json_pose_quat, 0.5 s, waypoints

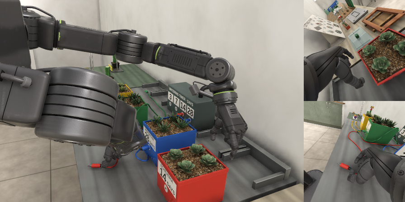R 292 156 841, -45 -6 -89, -13 99 0, 11, tips 14 23 91, 15 56 91, 5 37 63, -8 34 55, -18 33 50. L 632 113 949, -13 5 -99, -46 88 10, 45, tips 13 0 101, 12 -79 102, 5 -36 63, -8 -34 55, -18 -33 50. Base. Camera 492 -432 1300, -8 92 -38, 100 9 1
{"right": {"position": [0.292, 0.156, 0.841], "rotation": [0.234, 0.061, -0.970, 0.015], "gripper": 0.011, "thumb": [0.014, 0.023, 0.091], "index": [0.015, 0.056, 0.091], "middle": [0.005, 0.037, 0.063], "ring": [-0.008, 0.034, 0.055], "little": [-0.018, 0.033, 0.050]}, "left": {"position": [0.632, 0.113, 0.949], "rotation": [0.055, 0.240, -0.968, -0.039], "gripper": 0.045, "thumb": [0.013, 0.000, 0.101], "index": [0.012, -0.079, 0.102], "middle": [0.005, -0.036, 0.063], "ring": [-0.008, -0.034, 0.055], "little": [-0.018, -0.033, 0.050]}, "base": [0.000, 0.000, 0.000]}

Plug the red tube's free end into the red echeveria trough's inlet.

{"right": {"position": [0.284, 0.155, 0.819], "rotation": [0.234, 0.059, -0.970, 0.012], "gripper": 0.012, "thumb": [0.015, 0.022, 0.090], "little": [-0.018, 0.033, 0.049]}, "left": {"position": [0.633, 0.112, 0.949], "rotation": [0.055, 0.240, -0.968, -0.040], "gripper": 0.044, "thumb": [0.013, -0.001, 0.100], "middle": [0.005, -0.037, 0.062], "little": [-0.017, -0.033, 0.050]}}
